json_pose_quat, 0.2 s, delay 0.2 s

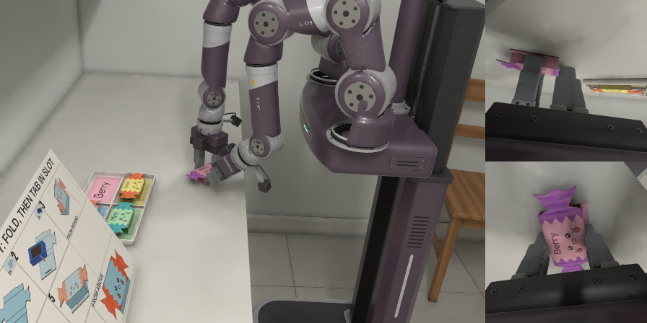R 381 -82 17, 1 1 -100, -76 64 0, 50. L 362 4 45, 54 -45 -71, 64 76 0, 0. Base. Camera 337 1193 712, -4 -89 -46, -100 0 7
{"right": {"position": [0.381, -0.082, 0.017], "rotation": [0.007, -0.421, 0.907, 0.001], "gripper": 0.050}, "left": {"position": [0.362, 0.004, 0.045], "rotation": [0.357, 0.317, 0.869, -0.131], "gripper": 0.000}, "base": [0.000, 0.000, 0.000]}

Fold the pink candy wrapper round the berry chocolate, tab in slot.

{"right": {"position": [0.382, -0.082, 0.017], "gripper": 0.065}, "left": {"position": [0.362, 0.003, 0.045]}}
